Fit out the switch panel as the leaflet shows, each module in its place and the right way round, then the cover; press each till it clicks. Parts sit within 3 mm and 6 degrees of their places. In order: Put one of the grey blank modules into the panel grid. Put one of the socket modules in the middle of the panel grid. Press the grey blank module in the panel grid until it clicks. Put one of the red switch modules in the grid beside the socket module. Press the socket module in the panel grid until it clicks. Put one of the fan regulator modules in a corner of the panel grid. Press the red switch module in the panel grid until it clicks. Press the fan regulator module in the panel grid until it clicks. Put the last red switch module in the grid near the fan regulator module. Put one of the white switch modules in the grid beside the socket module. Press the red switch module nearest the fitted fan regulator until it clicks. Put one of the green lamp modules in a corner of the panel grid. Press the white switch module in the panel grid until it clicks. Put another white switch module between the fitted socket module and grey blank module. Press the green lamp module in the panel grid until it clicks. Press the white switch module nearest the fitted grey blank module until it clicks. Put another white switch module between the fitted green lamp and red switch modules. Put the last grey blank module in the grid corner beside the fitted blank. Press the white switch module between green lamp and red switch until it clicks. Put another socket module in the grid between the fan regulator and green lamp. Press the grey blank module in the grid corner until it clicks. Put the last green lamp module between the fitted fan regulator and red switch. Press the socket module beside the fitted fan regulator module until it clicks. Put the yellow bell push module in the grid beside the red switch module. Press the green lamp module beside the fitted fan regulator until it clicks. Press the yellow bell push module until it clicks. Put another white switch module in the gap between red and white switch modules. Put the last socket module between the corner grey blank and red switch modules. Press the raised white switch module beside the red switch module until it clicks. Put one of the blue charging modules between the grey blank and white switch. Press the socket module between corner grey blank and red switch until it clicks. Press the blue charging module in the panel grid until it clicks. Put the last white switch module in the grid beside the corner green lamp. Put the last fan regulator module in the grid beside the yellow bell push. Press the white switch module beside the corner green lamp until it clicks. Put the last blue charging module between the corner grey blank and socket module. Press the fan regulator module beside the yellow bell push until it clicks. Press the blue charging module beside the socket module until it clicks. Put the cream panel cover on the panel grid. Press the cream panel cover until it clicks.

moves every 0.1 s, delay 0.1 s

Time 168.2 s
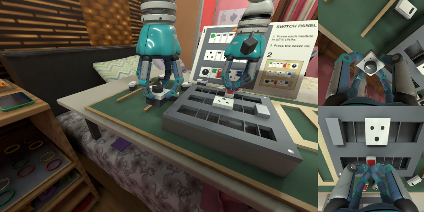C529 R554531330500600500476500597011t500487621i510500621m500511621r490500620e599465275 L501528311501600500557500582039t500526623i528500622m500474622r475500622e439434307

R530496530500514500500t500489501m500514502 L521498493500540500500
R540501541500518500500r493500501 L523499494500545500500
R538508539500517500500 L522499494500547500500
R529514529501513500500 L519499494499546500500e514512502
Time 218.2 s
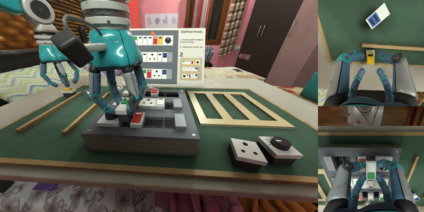C529 R483532300502600499434502575029t500479622i522500622m500522622r479500622e551469282 L410537358500600500571500430045t500529623i529500623m500471623r471500623e379461296

R500505499t500507497i490499496m500491497r510499496 L500508500
R500502499t500502499i498500499m500498499r502500499 L499508499
R500501499t500499500i501500500m500501500r499500500 L499509499
Rt500498500i502500500m500502500r498500500 L500507499
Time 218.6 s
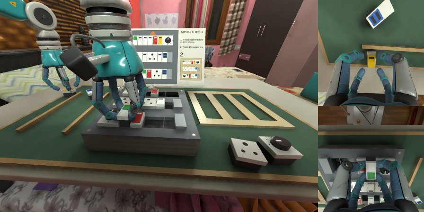C529 R483535300502600499434502575030t500478622i522500622m500522622r478500623e551470282 L409541358500600500571500430045t500529623i529500623m500471623r471500623e380462297

R500499499t500497500i503500500m500503500r497500500 L500505499
Rt500495500i505500500m500505500r494500500 L500504499
R500496499t500493500i507500500m500507500r492500500 L500503500t500495500i495500500m500505500r505500500
R500489499i505500500m500505500r494500500
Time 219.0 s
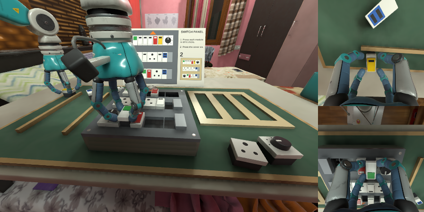C529 R483535300501600499434502575037t500475623i526500623m500526623r475500623e551470282 L409545358500600500571500430045t500529623i529500623m500471623r471500623e381463298

R500484499t500506500i494500500m500494500r506500500 L500499499t500495500i495500500m500505500r505500500
R499488499t500511500i489500500m500489500r511500500 Lt500495500i495500500m500505500r505500500
Rt500511500i489500500r511500500 L499499499t500498499i498500499m500502499r502500499
R500498499501500501500t500511500i488500500m500489500r512500500 Lt500495498i492500497m500508497r508500497
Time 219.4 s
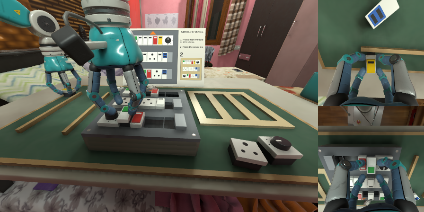C529 R483530300501600499434502575035t500476623i525500623m500525623r475500623e551468282 L410545358500600500571500430034t500524623i524500623m500476623r476500623e381464298

Rt500510500i489500500m500489500r512500500 Lt500491496i486500494m500514494r514500494
R500500499t500502499i496500498m500496498r504500498 Lt500489495i484500493m500516493r516500493
R499502499500500501500t500501500i499500500m500499500r502500500 L500496499
R499505499t500501500i498500500m500499500r502500500 L502489499i486500494m500514494
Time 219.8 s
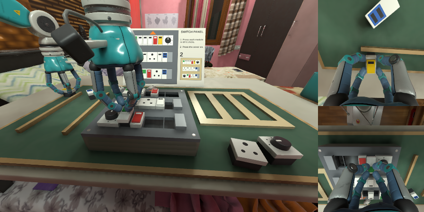C529 R483530300501600500434500575012t500487623i513500623m500513623r487500623e552468282 L409545358500600500571500430030t500522622i522500622m500478622r478500622e381464298

R500508499t500506498i492500497m500492497r508500497 L504481499500499500500
R500511499t500509496i486500493m500486494r514500493 L508476497500497500500
R499515499t500510495i485500492m500485492r515500492 L513473496500496500500
R501520498t500507496i490500494 L520470495500493500500
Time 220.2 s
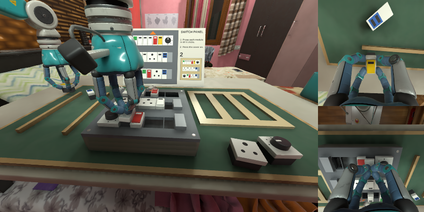C529 R483533301499600500434499575006t500491621i507500620m500511621r493500620e552470282 L411539358500600500573500431029t500521622i522500622m500479622r479500622e380461297

R503519499 L528472493500490500500
R503517498r508500496 L535482491500487501500
R503508498t500504498i493500496m500489495r507500497 L539492491500484501500
R503495498t500496501i503500500m500499499r497500501 L541497492501481500500e516496511
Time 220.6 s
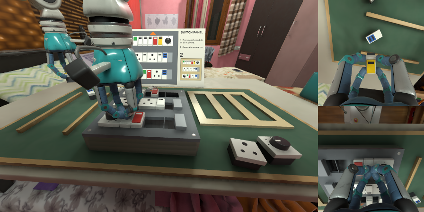C529 R482537301499600501434498575003t500492620i505500619m500510621r495500619e552472282 L423528355500600500582500443029t500521622i522500622m500479622r479500622e383457298

R506483497t500483503i518500503m500514502r482500504 L542497491501480500500e518494511
R515482496500498499500t500478503i525500504m500521502r474500504 L542497489500480500500e520495512
R527490492500494500500t500481502i522500503m500520502 L544498488500478500500
R544497488500488500500e548493502 L550500488501474500500
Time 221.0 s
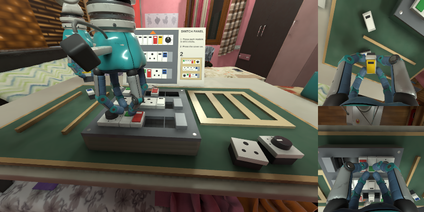C529 R486531300500600500433500574027t500478623i518500622m500519622r482500622e555469282 L441527351500600500595500469029t500521622i522500622m500479622r479500622e391454303

R558499485500483500500 L558499487501471499500
R565499482500479499500 L561498485501469499500
R565499481500476499500 L560498485501469500500
R565499481500477499500 L559498485501469500500
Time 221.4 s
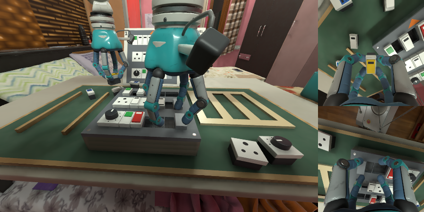C529 R509531293500600500417500556049t500468623i531500623m500531623r469500623e579467281 L466528345501600500599499511029t500521622i522500622m500479622r479500622e405453310

R562502483500481500500 L559498485501470499500e549496509
R551511486500486500500 L558499485501474499500
R536517489500491499500e532505482 L551500487501478500500
R518511494500495499500 L537502491500484499500
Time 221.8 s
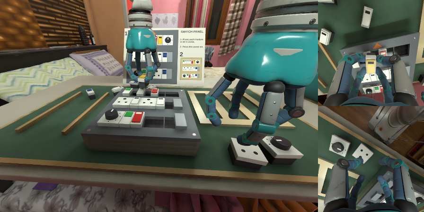C529 R535534286499600500404499529050t500468623i531500623m500531623r469500623e605468272 L492528338501600501586499552029t500521622i522500622m500479622r479500622e427452314

R505503498 L521502494500490499500
L508502497
L502501499
hold
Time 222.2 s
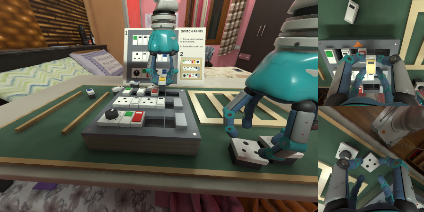C529 R540537284499600500403499525050t500468623i531500623m500531623r469500623e610468269 L503529335501600500576499565029t500521622i522500622m500479622r479500622e437453314

hold
hold
L499504500499499500500
L499509501
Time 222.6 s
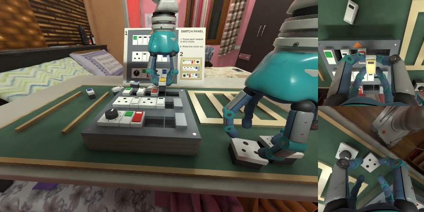C529 R540537284500600500403500525050t500468623i531500623m500531623r469500623e609468269 L503529336501600500576499565029t500521622i522500622m500479622r479500622e437454314

L499510501
L499506500500500500500t500493497i490500496m500511496r511500496
L499504499t500498499i496500499m500504499r504500499
L500502499t500501500i501500500m500499500r499500500
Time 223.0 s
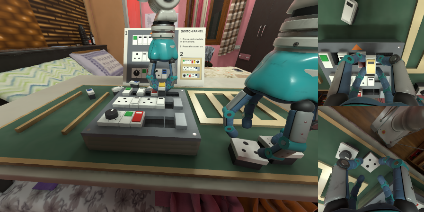C529 R540537284500600500403500525050t500468623i531500623m500531623r469500623e609468269 L503533336501600499575500566030t500521622i522500622m500478622r478500622e437456315

L500501499t500502500i502500500m500498500r498500500
Lt500503500i503500500m500497500r497500500
Lt500504500i504500500m500496500r496500500
L500497499t500506500i508500501m500492501r493500500
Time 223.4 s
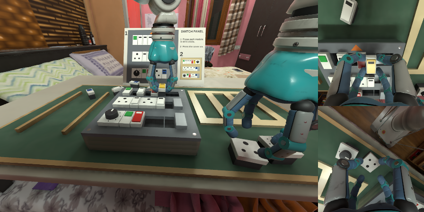C529 R540537284500600500403500525050t500468623i531500623m500531623r469500623e609468269 L503534336501600499575500566035t500525623i523500622m500477622r475500623e438457315

L500490499t500506500i509500501m500491501r494500500
L500483499t500497500i499500501m500502501r504500500
L500485498t500489500i489500500m500511500r511500500
hold
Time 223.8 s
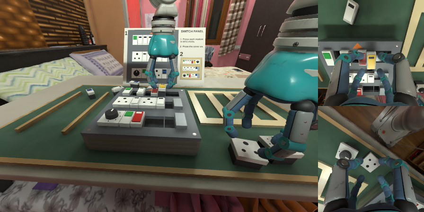C529 R540537284500600500403500525050t500468623i531500623m500531623r469500623e609468269 L503530336501600499575500566042t500527623i529500623m500472623r473500623e437455315

L500497499501500501500t500489501i488500500m500513500r512500500
Lt500489501i488500500m500512500r512500500
L500499498t500497499i495500498m500505498r505500498
L500501498t500497500i497500500m500504500r503500500
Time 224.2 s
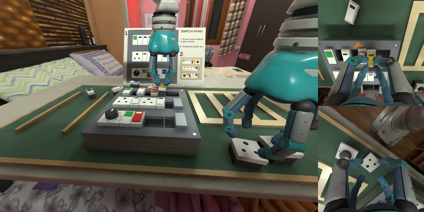C529 R540537284500600500403500525050t500468623i531500623m500531623r469500623e609468269 L503529336500600500575500566014t500513624i514500624m500486624r486500624e437454314

L500505499t500497499i497500499m500504499r503500499
L500508500t500492497i491500496m500510496r509500496
L499510500t500499500i499500500m500501500r501500500
L499514499t500497499i495500498m500505498r505500498
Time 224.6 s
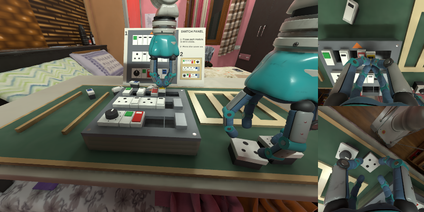C529 R540537284500600500403500525050t500468623i531500623m500531623r469500623e609468269 L504531336500600500575500566003t500508622i509500621m500493621r491500621e438455315

L499518499500500501500t500494497i491500495m500509495r509500495
L499520499t500492496i487500493m500513493r513500493
R500499501 L498520498t500493496
L498513498i490500494m500511494r511500494
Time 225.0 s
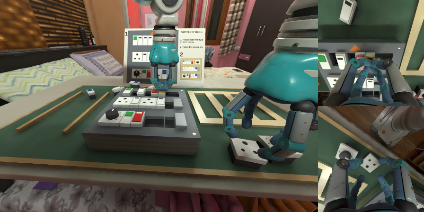C529 R540537285500600501403499525050t500468623i531500623m500531623r469500623e609469270 L504535336500600501575499566000t500506620i507500620m500494620r493500620e439457316

L498500499t500501500i497500498m500503498r503500498
L498488500499501501500t500514503i511500502m500488502r489500502
L495486509500505500500t500522503i521500503m500478503r479500503
L491491520500511500500t500520502i520500503m500479503r480500503
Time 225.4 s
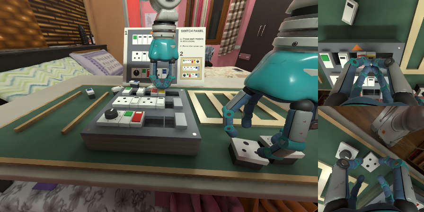C529 R540537285500600500403500525050t500468623i531500623m500531623r469500623e609468269 L503532336500600500576500565011t500513622i512500621m500489621r489500621e438456315

L485497539499521500500
L480500553499528500500t500504500
L480506549499526500500m500497500
L485511537500521500500
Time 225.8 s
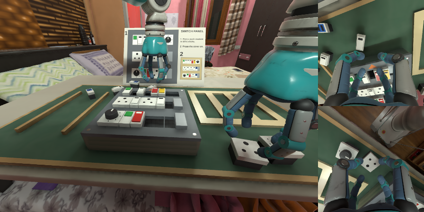C529 R540537285500600500403500525050t500468623i531500623m500531623r469500623e609468269 L496532355500600500593500537044t500529623i529500623m500472623r472500624e437461315

L492509521501512500500
L497503507501505500500
hold
L500499499
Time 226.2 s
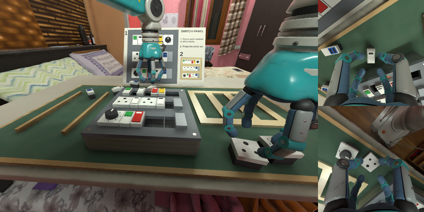C529 R540537285500600500403500525050t500468623i531500623m500531623r469500623e609468269 L493536363500600500598500522045t500529623i529500624m500471623r471500624e440467316

hold
hold
L500504499500499500500
L500511499
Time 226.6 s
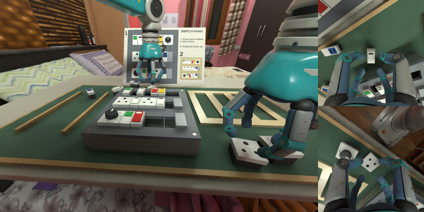C529 R540537285500600500403500525050t500468623i531500623m500531623r469500623e609468269 L493536363500600500597500522045t500529623i529500624m500471623r471500624e440467316

L500516500
L500516500
L500512499
L500508499t500496500i495500500m500505500r505500500
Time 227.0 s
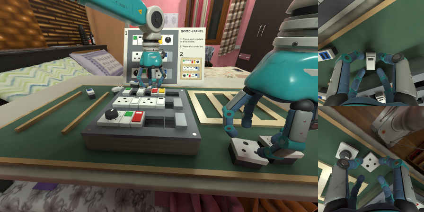C529 R540537285500600500403500525050t500468623i531500623m500531623r469500623e609468269 L493543363500600500597500523045t500529623i529500624m500471623r471500624e441471316

L500503499t500495500i494500500r506500500
L500501499t500495500i494500500m500506500r506500500
Lt500495500i494500500m500506500r506500500
Lt500499500i497500499m500502499r503500499
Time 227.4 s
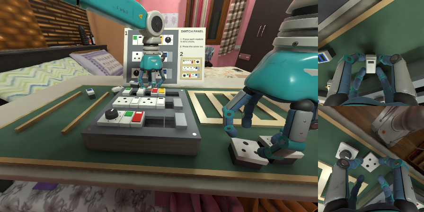C529 R540537285500600500403500525050t500468623i531500623m500531623r469500623e609468269 L493545363500600500597500523035t500524623i524500624m500476623r476500624e442472316

Lt500496498i492500497m500508497r508500497
L500496499t500491496i486500493m500514494r514500493
L499484497500499500500t500489495i483500492m500516493r517500492
L499470491500496499500i485500493
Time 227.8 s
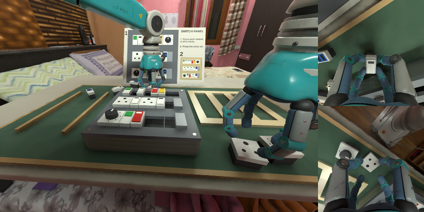C529 R540537285500600500403500525050t500468623i531500623m500531623r469500623e609468269 L493544363500600500597500523031t500522622i521500623m500478623r479500623e442472316

Re500501500 L499461476500489499500r515500493e479466500
L498460460500482500500
L497473450500476500500
L498490448500474499500
